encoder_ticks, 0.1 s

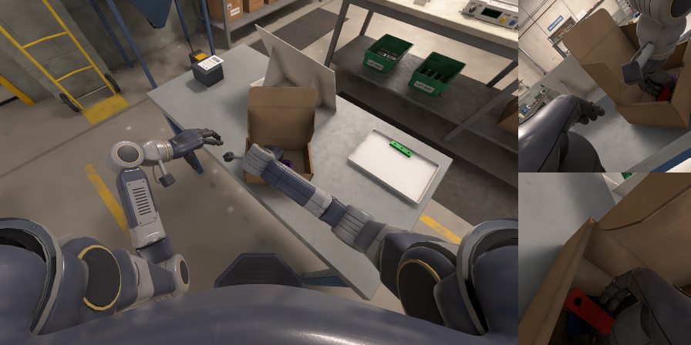R joints 6 29 -61 87 -12 -93 61, 479 -37 830, -3 -15 -99, 98 -21 0, 36, tips 15 22 124, 21 73 126, 4 71 125, -13 72 122, -27 74 109. L joints 25 9 -5 108 53 -86 -55, 464 169 932, 26 -27 -93, -64 67 -38, 96, tips 15 12 123, 21 -104 125, 4 -106 125, -12 -106 121, -28 -105 102. Torso joints 609. Base. Head 0 60. Camera 99 1 1453, 49 0 -87, 0 -100 0
2119,2381,1355,3035,1913,994,2744,36,15,22,124,21,73,126,4,71,125,-13,72,122,-27,74,109,2333,2147,1996,3276,2649,1075,1419,96,15,12,123,21,-104,125,4,-106,125,-12,-106,121,-28,-105,102,609,0,0,2048,2049,2734

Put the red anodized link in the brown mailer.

2115,2389,1362,3044,1920,980,2737,36,15,22,124,22,74,126,4,71,125,-13,72,122,-27,73,109,2333,2147,1996,3277,2649,1075,1419,96,15,12,123,21,-106,124,4,-107,125,-12,-107,121,-28,-105,102,609,0,0,2048,2048,2734
